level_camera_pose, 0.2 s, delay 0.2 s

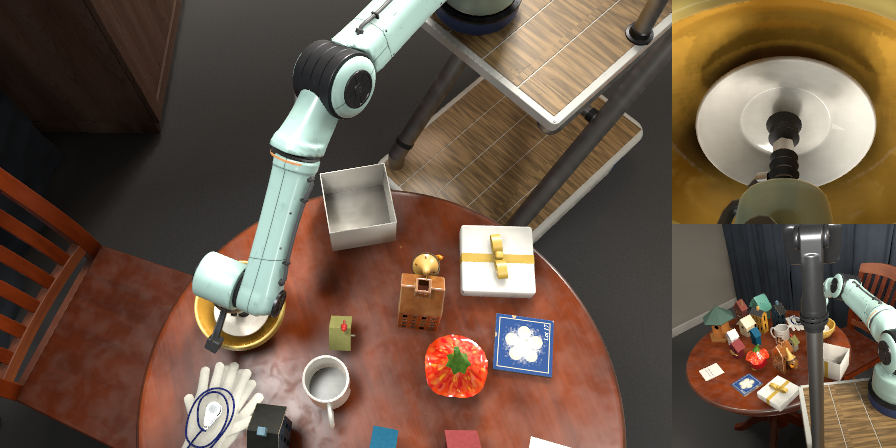R -248 1237 344, 1 100 0, -100 1 7, 0. Camera 1264, -5 92 39, 100 6 0
R438809336501600500400501507000

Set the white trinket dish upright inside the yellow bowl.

R438812336
